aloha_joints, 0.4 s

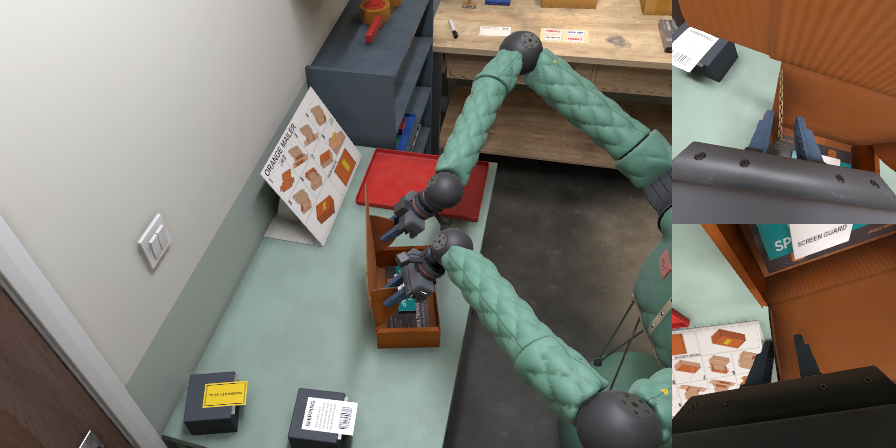R joints 125 38 -116 112 -111 66 83, 837 -131 174, 69 -4 -72, 6 100 0, 29. L joints 122 33 -112 111 -112 71 -93, 835 73 175, 69 6 -72, 8 -100 0, 29. Torso joints 450. Base. Camera 817 922 1320, 10 -69 -72, -99 -4 -10
[2.124, 0.582, -1.949, 1.929, -1.948, 1.241, -1.623, 0.26, 2.183, 0.671, -2.032, 1.961, -1.940, 1.153, 1.451, 0.26, 0.450, 0.000, 0.000, 0.000]

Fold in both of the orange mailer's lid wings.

[2.130, 0.614, -1.952, 1.953, -1.951, 1.241, -1.632, 0.08, 2.199, 0.700, -2.047, 1.979, -1.937, 1.143, 1.435, 0.08, 0.451, 0.000, 0.000, 0.000]
